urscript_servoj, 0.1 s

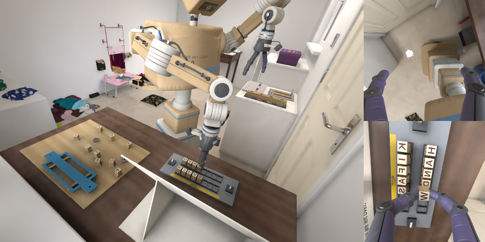R joints 94 13 -112 63 -72 12 16, 479 -209 811, -1 0 -100, -57 82 1, 11, tips 0 -14 145, 0 13 146. L joints 149 27 -112 118 -71 47 -91, 309 202 1089, 0 0 -100, 0 -100 0, 126, tips 0 75 146, 0 -74 147. Torso joints 460. Base. Camera 802 -574 1292, -68 50 -54, 54 84 10
servoj([1.6398, 0.2335, -1.9573, 1.0974, -1.2479, 0.2088, 0.2855]) # right
rq_move(233) # right
set_thumb([0.000, -0.014, 0.145]) # right
set_index([0.000, 0.013, 0.146]) # right
servoj([2.6013, 0.4644, -1.9492, 2.0576, -1.2445, 0.8204, -1.5843]) # left
rq_move(0) # left
set_thumb([0.000, 0.075, 0.146]) # left
set_index([0.000, -0.074, 0.147]) # left
set_torso([0.460])
set_base([0.000, 0.000, 0.0000])

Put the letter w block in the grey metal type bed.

servoj([1.6212, 0.1768, -1.9571, 1.0022, -1.2525, 0.2142, 0.3291]) # right
rq_move(254) # right
set_thumb([0.000, 0.014, 0.128]) # right
set_index([0.000, -0.029, 0.118]) # right
servoj([2.6028, 0.4650, -1.9487, 2.0564, -1.2453, 0.8228, -1.5854]) # left
set_base([0.000, 0.000, -0.0003])
